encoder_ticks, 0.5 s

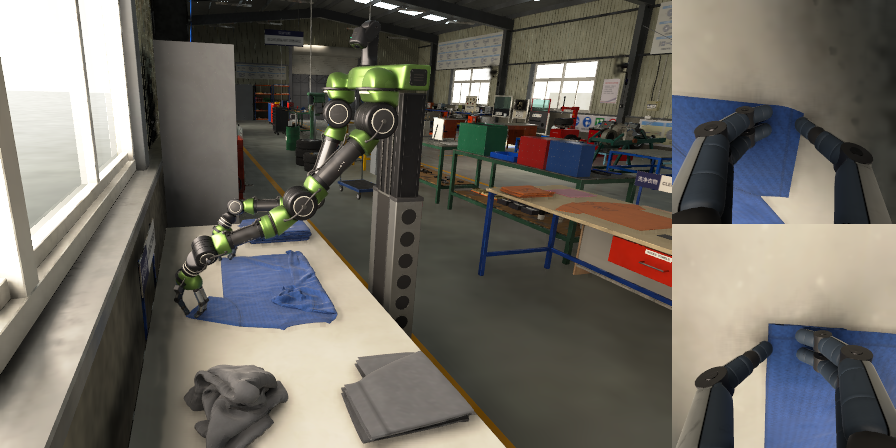R joints 12 9 79 15 -53 154, 568 -303 18, -5 -1 -100, -99 -15 5, 25, tips 0 -21 145, 12 21 146, -12 21 146. L joints 2 38 34 29 -43 130, 707 206 19, -4 3 -100, 85 -53 -5, 25, tips 0 21 145, 12 -21 146, -12 -21 147. Torso joints 718. Base. Camera 660 1651 746, -29 -92 -28, -96 29 3
2184,2151,2944,2220,1441,3804,25,0,-21,145,12,21,146,-12,21,146,2068,2479,2437,2380,1555,3527,25,0,21,145,12,-21,146,-12,-21,147,718,0,0,2048

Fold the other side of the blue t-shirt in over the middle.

2189,2139,2958,2222,1437,3799,0,0,8,132,12,-4,138,-12,-3,137,2071,2460,2465,2372,1542,3533,0,0,-7,132,12,3,137,-12,5,137,718,0,0,2048
